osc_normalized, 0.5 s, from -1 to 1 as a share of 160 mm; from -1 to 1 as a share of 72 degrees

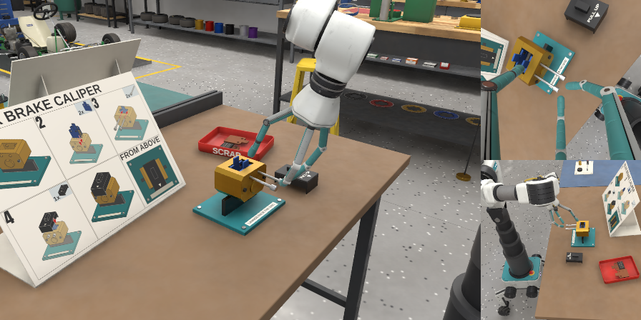R 399 -72 123, 33 -3 -94, -94 7 -33, 67, tips 0 -84 201, 15 9 200, -15 9 200. Base. Camera 74 613 527, 48 -76 -44, -84 -54 2

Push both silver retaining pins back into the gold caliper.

[0.009, -0.003, -0.063, 0.000, 0.000, 0.000, 0.04, 0.000, -0.125, -0.037, 0.000, 0.000, 0.000, 0.000, 0.000, 0.000, 0.000, 0.000, 0.000]
